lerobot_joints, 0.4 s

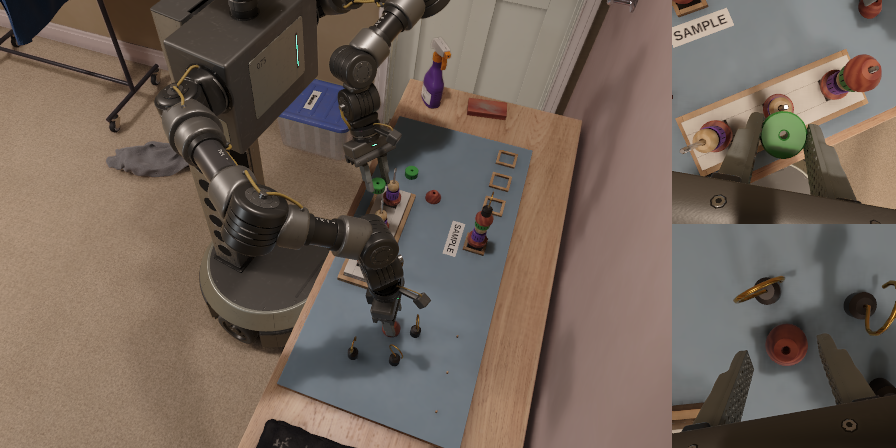R joints 101 33 -124 84 -53 6 -53, 632 -307 70, 20 6 -98, 26 -97 0, 55. L joints 118 -8 -104 111 -66 -6 5, 457 -79 210, 38 -18 -91, -42 -91 0, 35. Torso joints 749. Camera 825 -878 1236, -31 51 -81, 86 52 0
{"right_j1.pos": 101.5, "right_j2.pos": 33.2, "right_j3.pos": -124.1, "right_j4.pos": 83.8, "right_j5.pos": -53.5, "right_j6.pos": 5.6, "right_j7.pos": -52.9, "right_grip.pos": 50, "left_j1.pos": 117.6, "left_j2.pos": -7.6, "left_j3.pos": -103.9, "left_j4.pos": 111.1, "left_j5.pos": -65.6, "left_j6.pos": -5.7, "left_j7.pos": 4.7, "left_grip.pos": 32, "t1.pos": 748.9}

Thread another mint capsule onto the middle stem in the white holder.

{"right_j1.pos": 100.0, "right_j2.pos": 33.1, "right_j3.pos": -124.1, "right_j4.pos": 83.5, "right_j5.pos": -52.5, "right_j6.pos": 4.6, "right_j7.pos": -53.0, "right_grip.pos": 50, "left_j1.pos": 116.1, "left_j2.pos": -8.2, "left_j3.pos": -105.1, "left_j4.pos": 106.2, "left_j5.pos": -64.7, "left_j6.pos": -5.4, "left_j7.pos": 0.5, "left_grip.pos": 28, "t1.pos": 748.9}
